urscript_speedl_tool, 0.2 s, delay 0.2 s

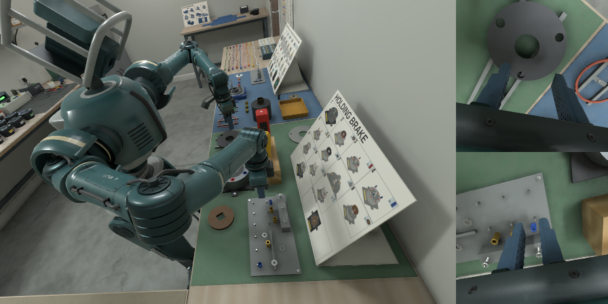R -9 563 450, 0 100 1, 4 -1 100, 19. L -108 549 841, 0 100 0, -31 0 95, 53. Base. Camera 637, -13 64 76, 98 20 0

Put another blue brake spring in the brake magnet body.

speedl(in_tool([-0.018, -0.002, 0.002, 0.00, 0.00, 0.00]), a=5) # right
rq_move(211) # right
speedl(in_tool([0.000, 0.000, 0.000, 0.00, 0.00, 0.00]), a=5) # left
rq_move(132) # left
set_base([0.000, 0.000, 0.00])
